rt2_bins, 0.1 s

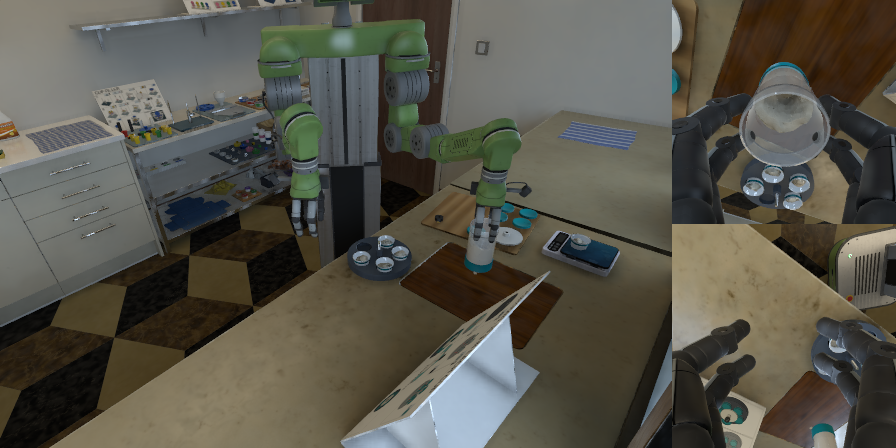R 548 -96 236, 0 0 -100, -99 16 0, 57, tips 18 -37 146, 18 36 147, -18 36 147, -18 -36 147. L 503 359 170, -1 1 -100, 95 -30 -1, 55, tips 19 36 146, 18 -35 146, -18 -35 146, -18 36 146. Base. Camera 1375 -3 759, -84 -3 -54, -1 100 -5

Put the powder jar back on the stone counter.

0 128 128 128 128 128 128 140 128 128 128 128 128 128 128 128 128 128 128 128 138 111 127 127 128 126 174 128 128 128 128 128 128 128 128 128 128 128 128 128 128 128
